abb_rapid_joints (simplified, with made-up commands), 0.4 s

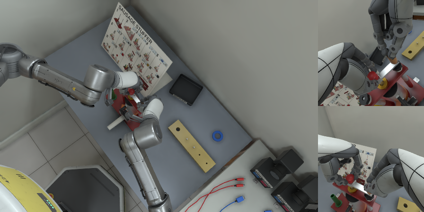R joints 28 27 -48 119 17 -68 80, 579 8 323, 0 57 -82, 100 0 0, 0, tips 17 40 135, 18 60 136, 7 47 80, -11 44 71. L joints 42 41 -61 119 27 -73 54, 591 77 300, 0 0 -100, -90 43 0, 15, tips 16 -35 133, 26 -67 135, 6 -66 135, -11 -43 69. Torso joints 911. Base. Camera 321 -219 1340, 27 15 -95, 65 -76 7
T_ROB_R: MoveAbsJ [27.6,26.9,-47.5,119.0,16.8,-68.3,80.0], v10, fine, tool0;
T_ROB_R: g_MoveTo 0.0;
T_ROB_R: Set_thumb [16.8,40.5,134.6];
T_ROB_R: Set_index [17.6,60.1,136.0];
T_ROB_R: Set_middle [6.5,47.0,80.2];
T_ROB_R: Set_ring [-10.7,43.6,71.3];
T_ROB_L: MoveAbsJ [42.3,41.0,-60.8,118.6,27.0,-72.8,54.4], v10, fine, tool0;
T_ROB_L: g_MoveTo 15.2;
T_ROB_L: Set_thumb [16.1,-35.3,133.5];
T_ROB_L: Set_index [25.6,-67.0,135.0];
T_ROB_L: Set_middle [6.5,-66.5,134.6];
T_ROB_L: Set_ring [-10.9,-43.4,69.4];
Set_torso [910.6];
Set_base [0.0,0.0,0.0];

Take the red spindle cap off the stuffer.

T_ROB_R: g_MoveTo 0.5;
T_ROB_R: Set_thumb [17.1,39.8,134.5];
T_ROB_R: Set_index [17.3,60.6,135.1];
T_ROB_R: Set_middle [6.6,47.4,80.8];
T_ROB_R: Set_ring [-10.6,43.1,71.5];
T_ROB_L: MoveAbsJ [42.9,41.1,-60.5,119.1,27.7,-73.4,54.4], v20, fine, tool0;
T_ROB_L: g_MoveTo 0.2;
T_ROB_L: Set_thumb [19.3,-69.3,118.5];
T_ROB_L: Set_index [22.6,-49.9,129.0];
T_ROB_L: Set_middle [5.4,-50.6,126.7];
T_ROB_L: Set_ring [-10.9,-43.4,65.4];
Set_base [0.1,-0.1,0.0];
